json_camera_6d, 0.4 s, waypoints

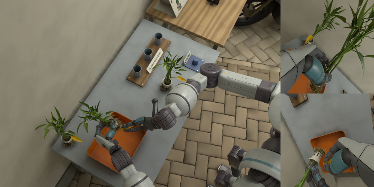R -73 175 1447, -97 20 17, 22 27 94, 2, tips 22 48 153, 30 71 154, 6 69 154. L -172 159 1462, 14 -70 70, 94 -12 -31, 20, tips 21 -37 152, 33 -78 155, 9 -77 154. Base. Camera 1598, 2 -44 -90
{"right": {"position": [-0.073, 0.175, 1.447], "rotation": [-0.138, -0.943, 0.303, 0.217, 0.270, 0.938], "gripper": 0.002, "thumb": [0.022, 0.048, 0.153], "index": [0.030, 0.071, 0.154], "middle": [0.006, 0.069, 0.154]}, "left": {"position": [-0.172, 0.159, 1.462], "rotation": [-0.299, -0.700, -0.649, 0.945, -0.120, -0.306], "gripper": 0.020, "thumb": [0.021, -0.037, 0.152], "index": [0.033, -0.078, 0.155], "middle": [0.009, -0.077, 0.154]}, "base": [0.000, 0.000, 0.000]}

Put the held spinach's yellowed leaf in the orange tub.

{"right": {"position": [-0.094, 0.250, 1.510], "rotation": [-0.219, -0.965, 0.143, 0.260, 0.083, 0.962], "gripper": 0.000, "thumb": [0.022, 0.052, 0.152], "index": [0.029, 0.067, 0.152], "middle": [0.006, 0.068, 0.154]}, "left": {"position": [-0.173, 0.160, 1.462], "rotation": [-0.298, -0.700, -0.649, 0.944, -0.116, -0.308], "gripper": 0.005, "thumb": [0.026, -0.065, 0.142], "index": [0.031, -0.060, 0.148], "middle": [0.008, -0.063, 0.148]}, "base": [0.000, 0.000, -0.001]}
